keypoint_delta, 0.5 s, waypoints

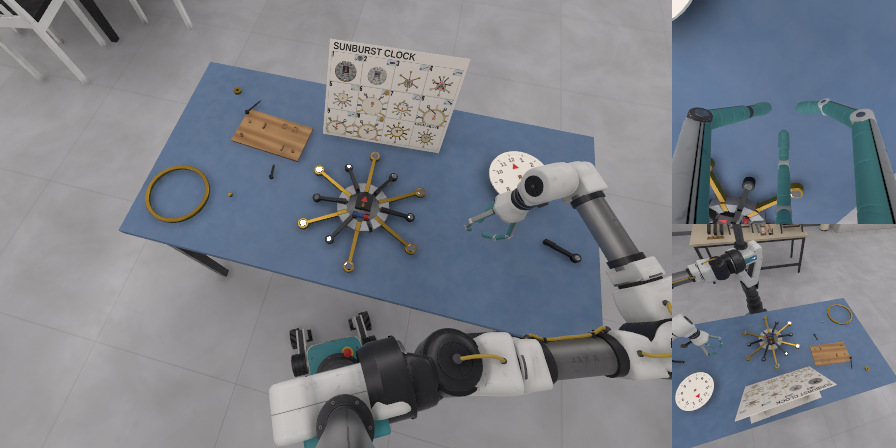R 431 883 327, -9 100 1, -37 -2 -93, 38, tips 0 -25 199, 22 12 199, -22 13 199. Base. Camera 1753, -1 93 36, 100 1 0

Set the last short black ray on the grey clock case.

R709499446528501498506503499t500500500i500500500m500500500 B500500500
